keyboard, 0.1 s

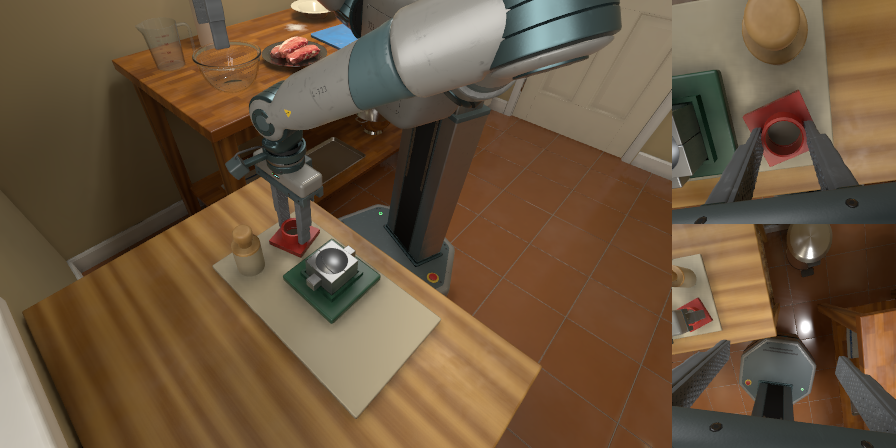R -224 228 694, 0 100 0, -45 0 90, 128. L -81 528 475, 0 100 1, -71 -1 70, 49. Camera 1447, 0 73 68, 100 -1 0

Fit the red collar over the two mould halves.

L> r3 x10
